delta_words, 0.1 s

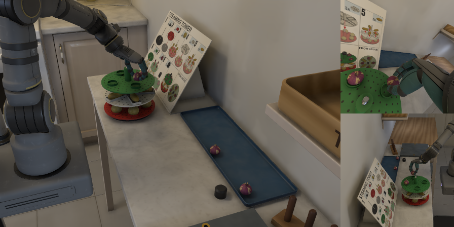R -105 470 1004, 13 97 23, 88 -1 -48, 24, tips 13 19 104, 17 57 105, 3 56 105. Base. Camera 639, 0 53 85, 100 -1 0

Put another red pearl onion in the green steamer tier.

R left 9 down 20 away 3 tipaway 0 close 15t500504500i500498499m500498499 B500500500
